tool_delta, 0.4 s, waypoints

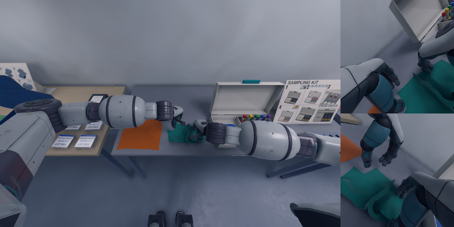R 173 647 365, 0 100 0, -1 0 100, 72, tips 21 12 153, 30 104 155, 6 104 154. L 40 607 434, 0 100 0, -43 1 -90, 42, tips 21 -27 153, 30 -89 155, 6 -89 155. Base. Head 0 50. Camera 670, 0 77 64, 100 0 0

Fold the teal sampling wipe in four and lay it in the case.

R500500504500500500501t500501500i500500500m500500500 L500500500500500500501t500500500i500500500m500500500 B500500500 E500500
